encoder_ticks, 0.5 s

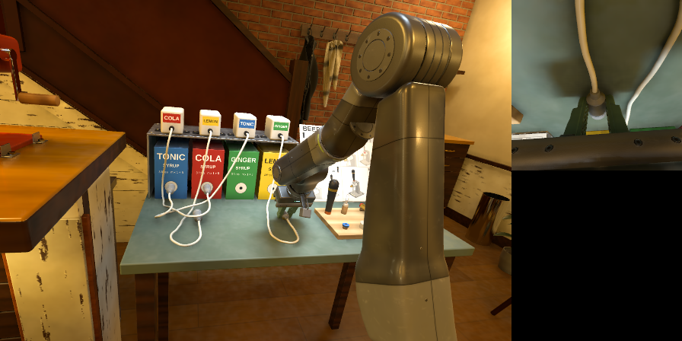R joints 0 28 98 -7 24 11, 596 -75 17, 50 -5 -87, 10 100 0, 23. Torso joints 323. Base. Camera -80 311 411, 88 -35 -32, -33 -94 11
2047,2366,3163,1968,2326,2176,23,323,0,0,2048

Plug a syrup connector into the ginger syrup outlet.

2002,2308,3114,1945,2438,2232,0,323,0,0,2048
